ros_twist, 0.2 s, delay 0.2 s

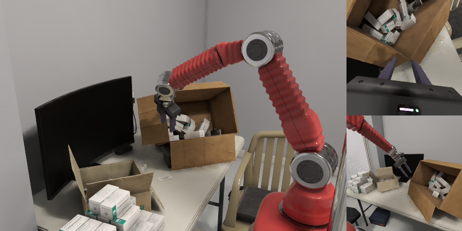R 643 -228 973, 22 -50 -84, -84 34 -43, 55. Camera 47 1011 1490, 39 -86 -32, -91 -42 0

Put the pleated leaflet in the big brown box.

twist: {linear: {x: 0.117, y: 0.100, z: -0.127}, angular: {x: -0.10, y: 0.53, z: 0.50}}
gripper: {position: 0.034}
